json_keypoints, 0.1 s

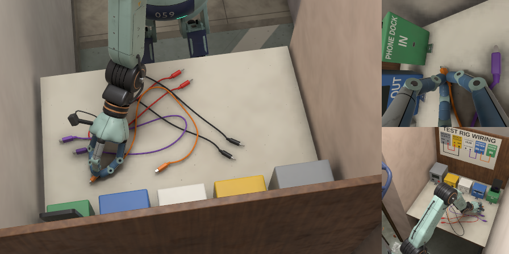R 562 -246 22, 65 -41 -65, -55 33 -76, 3, tips 0 -7 145, 10 4 147, -10 4 146. Base. Camera 1126 -98 1328, -44 6 -90, 16 99 -1
{"arm": {"points": [484.9, -197.3, 99.6, 568.9, -250.0, 31.0, 556.1, -242.3, 13.4], "thumb": [0.0, -7.0, 145.4], "index": [10.1, 4.4, 147.0], "middle": [-9.9, 3.8, 146.5]}, "base": [0.0, 0.0, 0.000]}

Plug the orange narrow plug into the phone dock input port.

{"arm": {"points": [485.0, -197.3, 116.5, 568.1, -249.6, 46.8, 557.1, -242.9, 31.5], "thumb": [0.0, -3.2, 143.5], "index": [1.4, 1.1, 142.8], "middle": [-2.1, 0.8, 142.7]}, "base": [0.1, 0.0, 0.000]}
